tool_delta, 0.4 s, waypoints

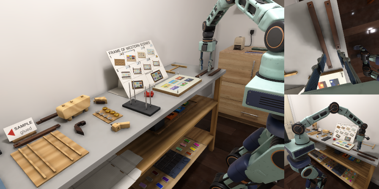R 424 413 1310, 0 100 1, 75 1 -66, 46. Base. Camera 477, -3 41 91, 100 6 0

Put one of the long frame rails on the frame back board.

R500500500500500500500 B515521500
